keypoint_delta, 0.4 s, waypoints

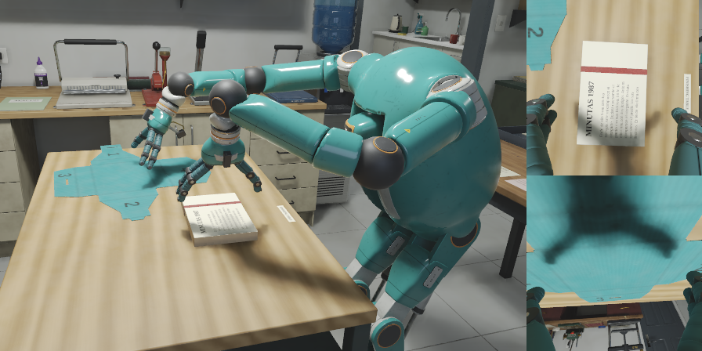R -331 442 1233, -49 83 -25, 40 -4 -92, 126, tips 0 -97 130, 12 97 132, -12 97 132. L -78 411 943, -9 95 30, 96 0 28, 126, tips 0 86 138, 12 -85 139, -12 -85 139. Base. Camera 1335, 2 36 93, 100 -4 0

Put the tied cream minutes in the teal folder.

R508530503t500500500i500500500m500500500 L495539510500501501500501500t500500500i500500500m500500500 B500500500
